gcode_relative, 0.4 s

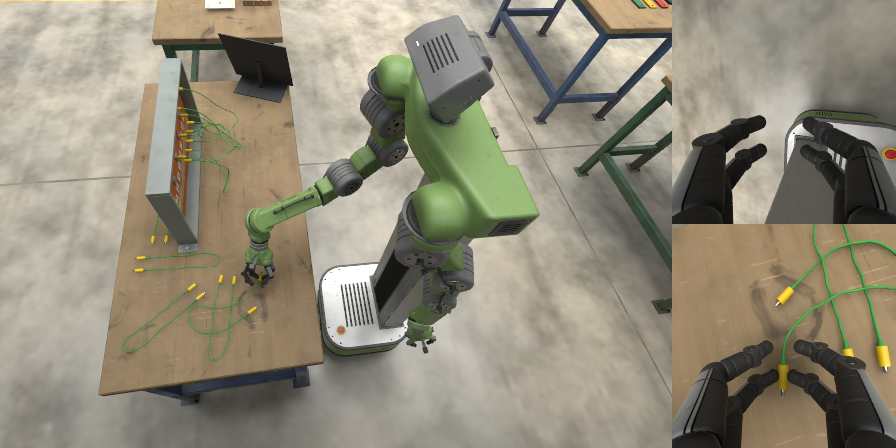R 490 57 881, 12 45 -88, 97 -26 0, 22, tips 18 -19 146, 18 19 146, -18 11 144, -18 -14 145. L -147 275 571, -27 11 -96, 96 1 -27, 40, tips 18 28 147, 18 -28 147, -18 -28 147, -18 28 147. Base. Camera 379 535 2112, -14 -48 -87, -99 13 8

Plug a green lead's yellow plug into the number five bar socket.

T1 G91 G1 X-16.9 Y-55.6 Z0.6 A0.1 B0.1 C28.8 S22.2
T2 G91 G1 X0.0 Y0.0 Z0.0 A0.0 B0.0 C0.0 S40.3
